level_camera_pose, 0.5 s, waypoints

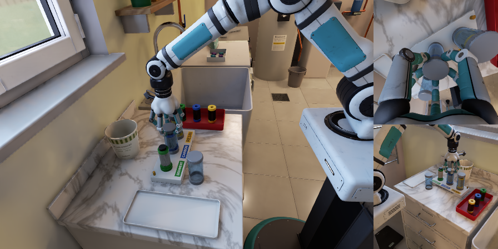R -110 499 670, 0 100 0, 100 0 -8, 51, tips 0 -33 146, 31 -10 146, 20 27 147, -20 27 146, -32 -11 146. Base. Camera 650, -5 59 81, 100 8 0
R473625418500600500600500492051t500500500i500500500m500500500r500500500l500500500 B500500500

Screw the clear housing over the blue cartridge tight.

R473624417500600500600500502058t500496499i504498500m503504499r498504500l495499500 B501500500
